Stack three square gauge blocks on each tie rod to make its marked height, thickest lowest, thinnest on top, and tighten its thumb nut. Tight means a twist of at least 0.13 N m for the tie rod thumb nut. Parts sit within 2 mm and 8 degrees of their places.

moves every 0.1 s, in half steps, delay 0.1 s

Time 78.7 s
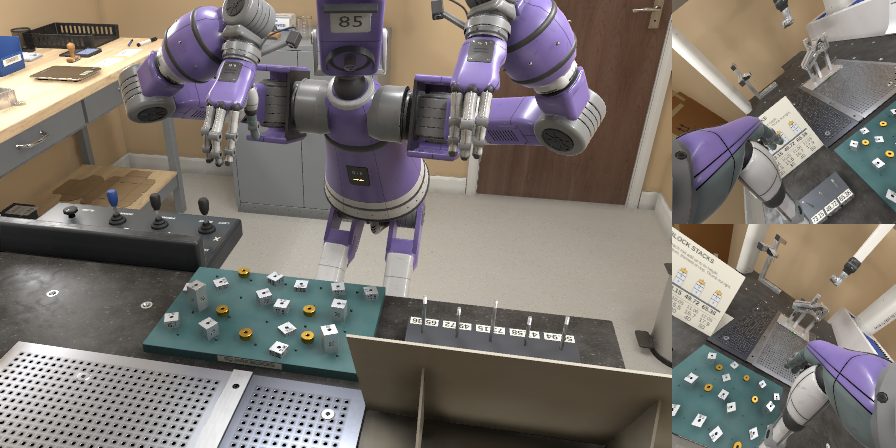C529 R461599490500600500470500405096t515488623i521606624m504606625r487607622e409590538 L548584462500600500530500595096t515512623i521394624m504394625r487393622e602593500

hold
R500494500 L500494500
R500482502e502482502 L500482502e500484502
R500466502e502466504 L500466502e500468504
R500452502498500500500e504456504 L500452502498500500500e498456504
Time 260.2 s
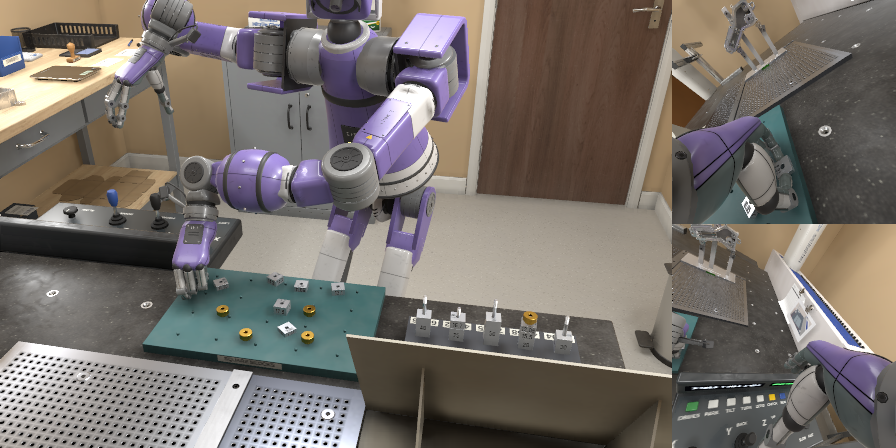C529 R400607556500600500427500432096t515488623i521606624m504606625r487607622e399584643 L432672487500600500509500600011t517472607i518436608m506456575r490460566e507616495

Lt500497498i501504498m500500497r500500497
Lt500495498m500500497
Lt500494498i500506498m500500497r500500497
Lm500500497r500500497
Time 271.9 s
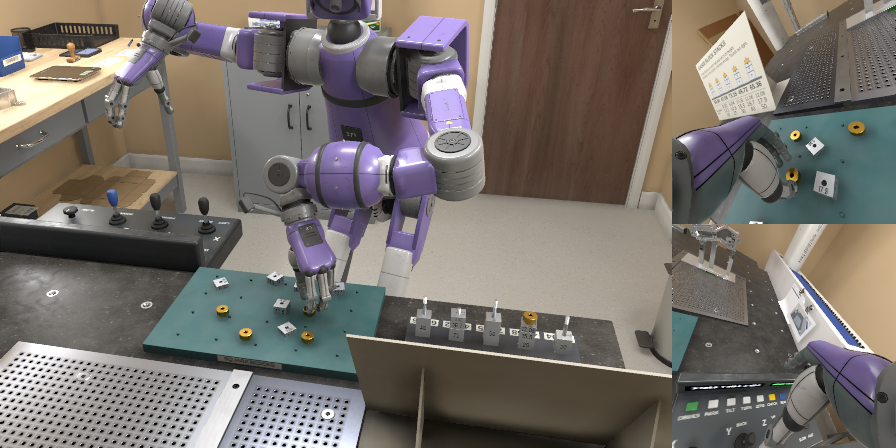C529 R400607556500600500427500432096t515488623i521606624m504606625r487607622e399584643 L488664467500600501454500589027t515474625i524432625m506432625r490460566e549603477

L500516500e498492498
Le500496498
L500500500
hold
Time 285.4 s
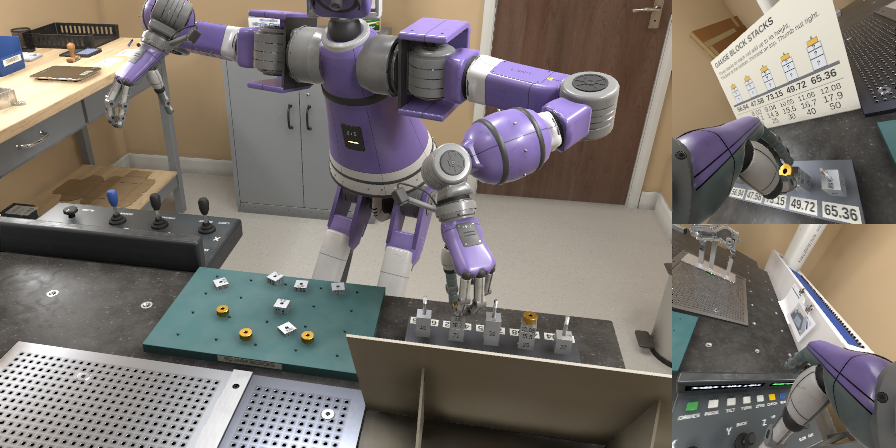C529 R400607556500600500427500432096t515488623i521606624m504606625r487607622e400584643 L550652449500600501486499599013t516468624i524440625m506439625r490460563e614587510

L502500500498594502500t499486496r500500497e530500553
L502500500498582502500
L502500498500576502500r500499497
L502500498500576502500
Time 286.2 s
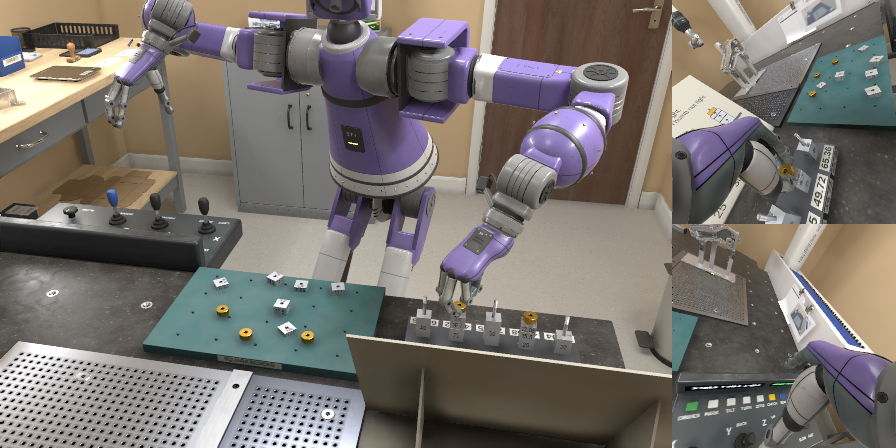C529 R400607556500600500427500432096t515488623i521606624m504606625r487607622e399584643 L551652449501600501590499544013t516468624i524440625m506439625r490458557e616587513

L499500496500592500500e461502441
L499500496500600500500
L499500496500604502500e435498424
L498500498502602500500t498487496r500499500
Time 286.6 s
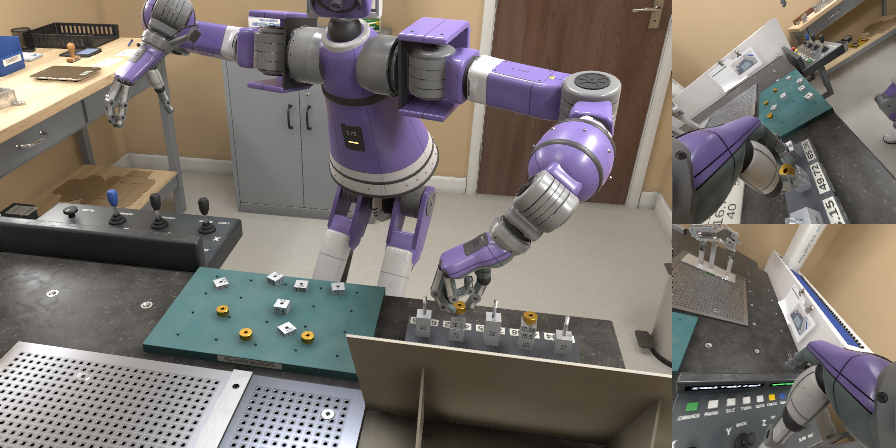C529 R400607556500600500427500432096t515488623i521606624m504606625r487607622e399584643 L551652449500600500596500473013t516468624i524440625m506439625r490458556e606588499

L497500497500604498500
L498500498500604500500e421500437
L498500498502606500500
L498500498502606498500
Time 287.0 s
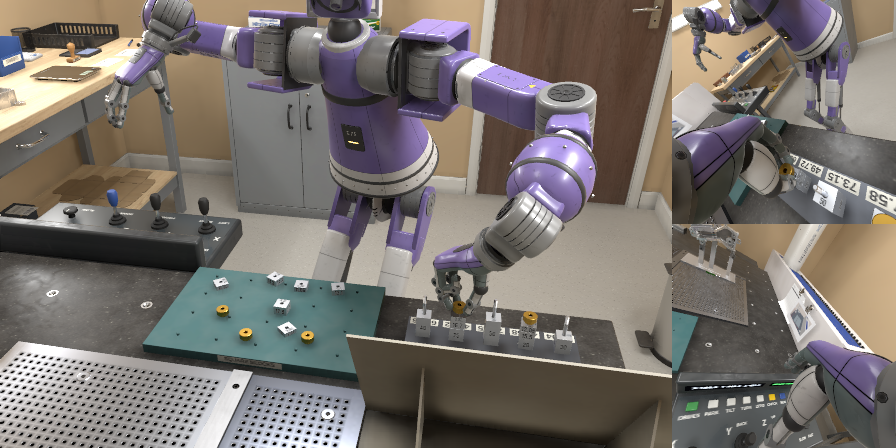C529 R400607556500600500427500432096t515488623i521606624m504606625r487607622e399584643 L551652449500600500549500413013t516467624i524440625m506439625r490457556e590588487

L496500499500604498500
L496500499500598498500e457490479
L498500498502562498500
L498500498502522500500
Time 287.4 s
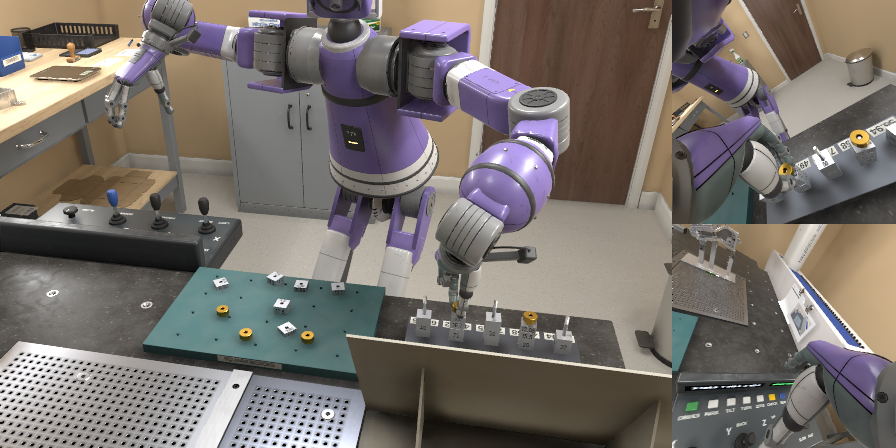C529 R400607556500600500427500432096t515488623i521606624m504606625r487607622e399584643 L551652449500600499479500402013t516467624i524440625m506439625r490457556e581587482

L498500500500504500500
hold
hold
Lt499491497i498506498m500505498
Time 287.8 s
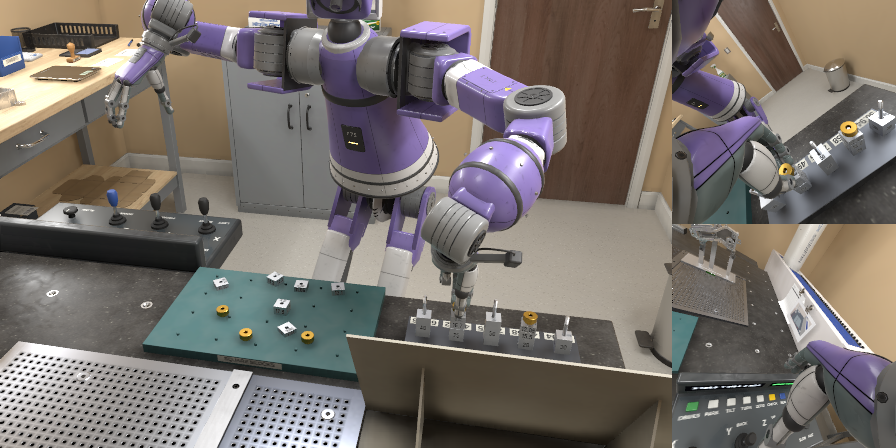C529 R400607556500600500427500432096t515488623i521606624m504606625r487607622e399584643 L551652449500600500475500403013t516467624i524440625m506439625r490457556e581587482

L498500498500498500500t499497499i499502499m500502499
L498500498500494500500t500501500i500499500m500499500
L498498500500486500500t500501500m500499500
L498500500500452500500t500502500i500499500m500498500
L500500500500414500500t500502500i500498500m500498500
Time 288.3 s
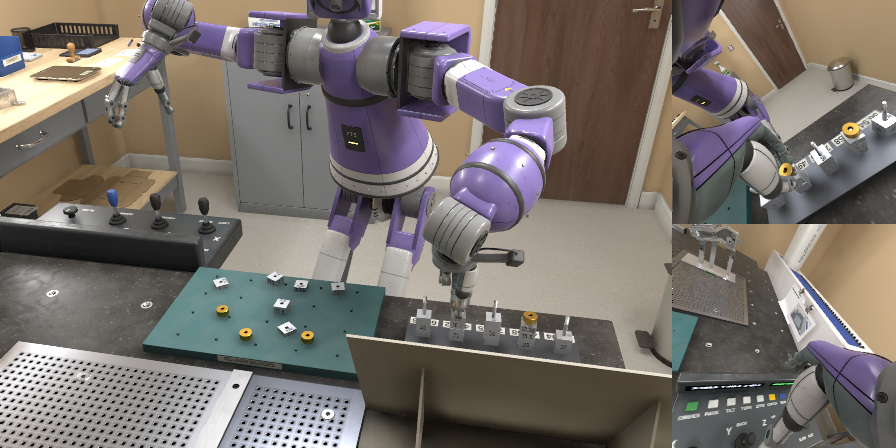C529 R400607556500600500427500432096t515488623i521606624m504606625r487607622e399584643 L550652449500600500485500401017t516469624i524438625m506437626r490457556e582588483

L500500500500400500500t500505500i500495500m500495500r500501501e546502523
L502500500500394500500i500495500r500501505
L502498500500394502500r500503507
L502500500500396502500i499499500r500502507
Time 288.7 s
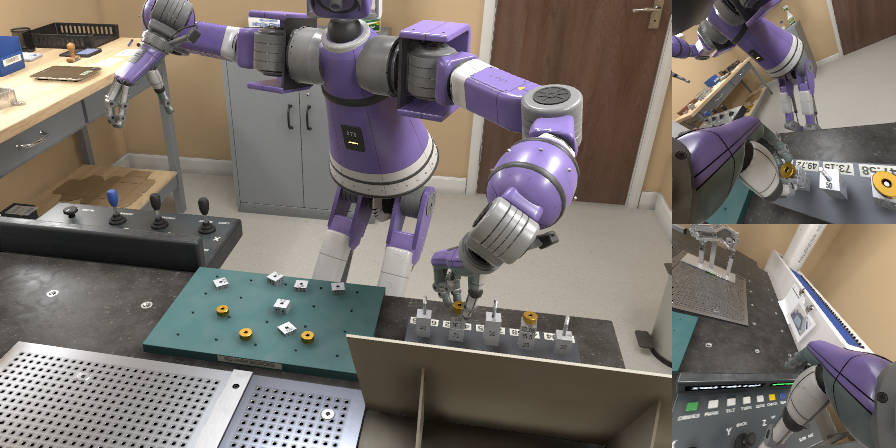C529 R400607556500600500427500432096t515488623i521606624m504606625r487607622e399584643 L550652449501600500558499418026t515474625i524433625m506432625r490458559e595588490

L500498500498398500500r500501505
L500500502498396500500r500500503
L502500502498396502500
L502500502498396502500
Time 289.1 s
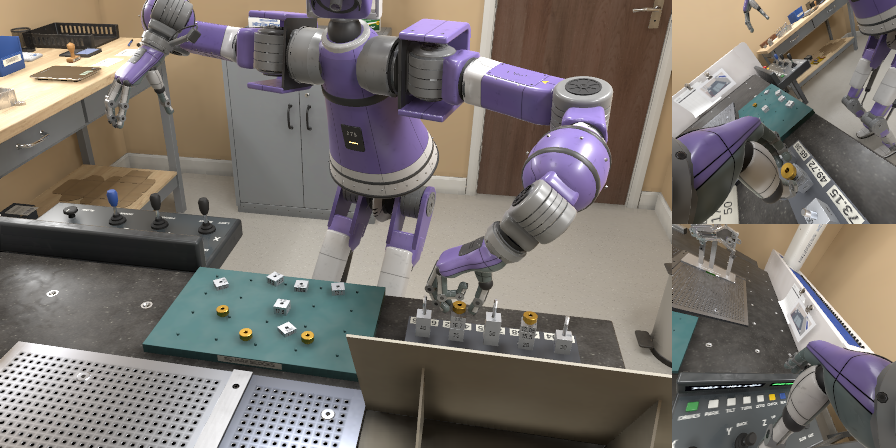C529 R400607556500600500427500432096t515488623i521606624m504606625r487607622e399584643 L550652449501600500599499483027t515474624i523432625m506432625r490460565e610588505

L500498502498406502500
L500498500500414500500
L500500500500422500500e520500537
L498500500498424500500
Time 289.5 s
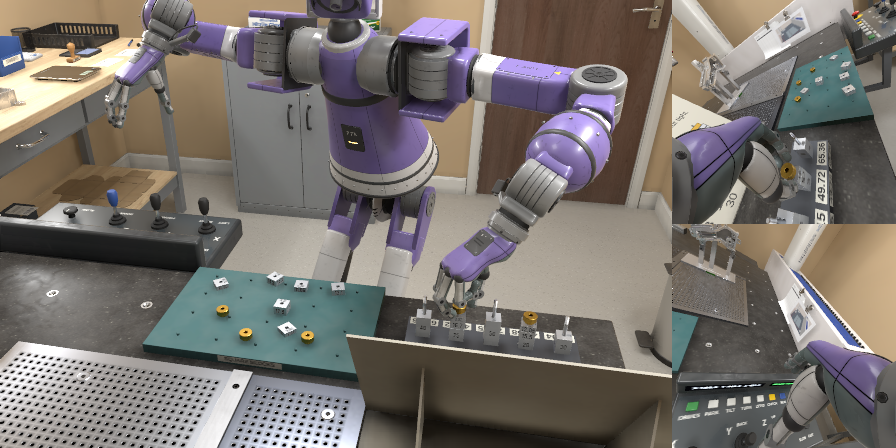C529 R400607556500600500427500432096t515488623i521606624m504606625r487607622e399584643 L551652449501600501586498551027t515474624i523432625m506432625r490460566e618587515

L498498502498424500500
L498498500498424502500
L500500500500422500500
L500500498500420500500
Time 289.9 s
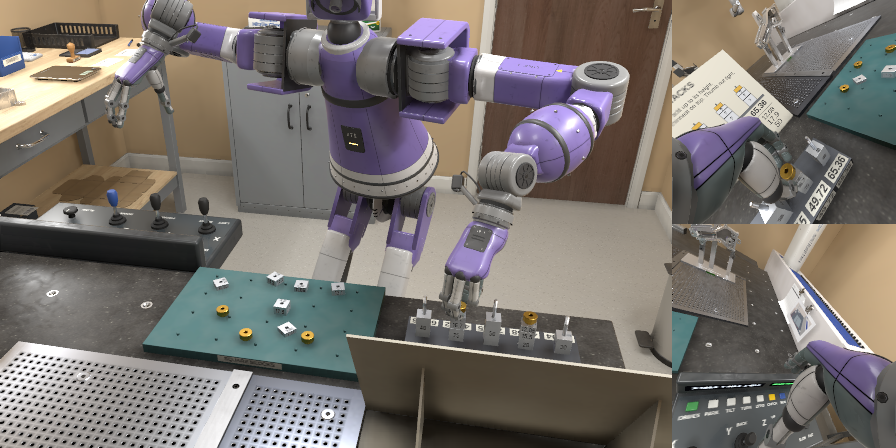C529 R400607556500600500427500432096t515488623i521606624m504606625r487607622e399584642 L551652449500600501545499589027t515474624i523432625m506432625r490460566e618587516

L500500498498408500500
L500500498498398500500e459506435
L500500498500394498500e444500420
L500500498502394498500
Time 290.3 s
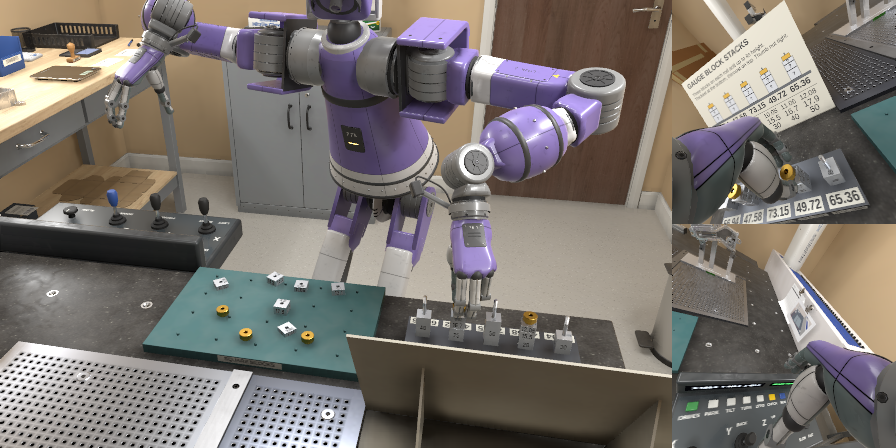C529 R400607556500600499427499432096t515488623i521606624m504606625r487607622e399584643 L550652449498600500476500597027t515474624i523432625m506432625r490460566e610588504

L500500500502394498500
L500500502502400498500
L500500502501438496500
L500500502502480498500
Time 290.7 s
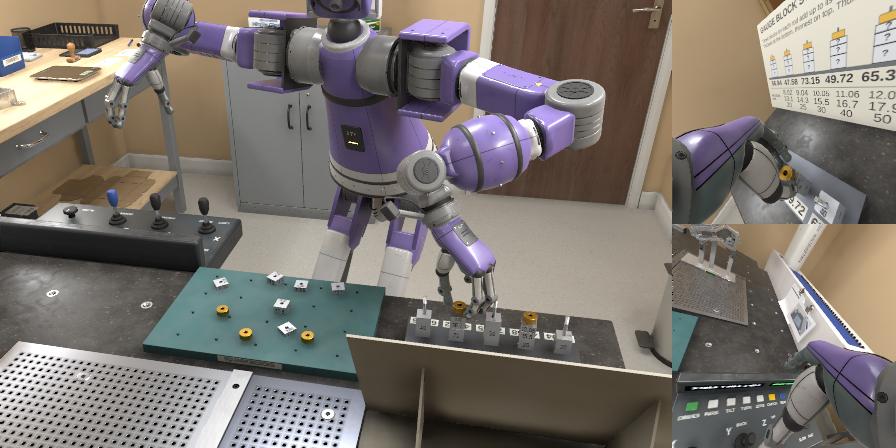C529 R400607556500600500427500432096t515488623i521606624m504606625r487607622e399584643 L550652448499600499417500556027t515474624i523432625m506432625r490460566e597589492

hold
L500500500
Lt500497500i500503500m500503500
L498502500t500495500i500505500m500505500
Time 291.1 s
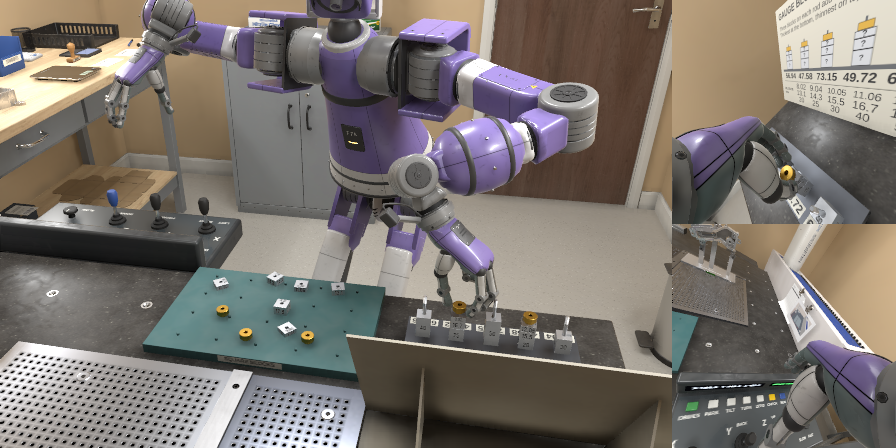C529 R400607556500600500427500432096t515488623i521606624m504606625r487607622e399584643 L551652449499600499415500553027t515474624i523432625m506432625r490460566e597589491

L500502502502502500500i500505500m500505500
L500502502500504500500t499495500i500505500m500505500
L500502500500506500500t499500500i500505500m500505500
L500502502500506500500i500505500m500506500
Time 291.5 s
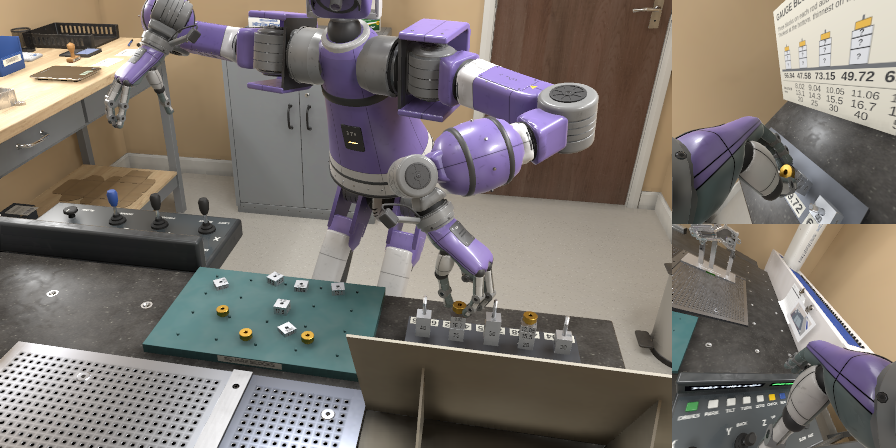C529 R400607556500600500427500432096t515488623i521606624m504606625r487607622e399584643 L550652449499600499416500554017t515470625i523438626m506438626r490460566e597589492

L500502502500514500500i500506500m500500499
L500502500500548500500t500494499i500502499m500502499
L498502500500584500500t501488497i499503498m500504498r500500498
L500502502500602500500t501483495i499505497m500507497r500500497
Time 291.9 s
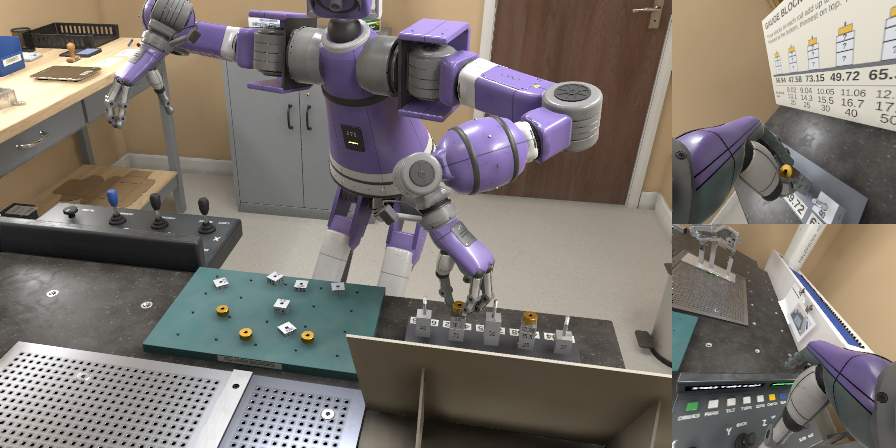C529 R400607556500600500427500432096t515488623i521606624m504606625r487607622e399584643 L550652449500600500433500574016t515470625i524441626m506439625r490460566e604589498

L500500502500604500500t501484495i499507497m500507497
L500500500500604502500m500508497r500500497
L500500500500604502500r500500497
L500500500500594502500t501486496i498507498e530498553
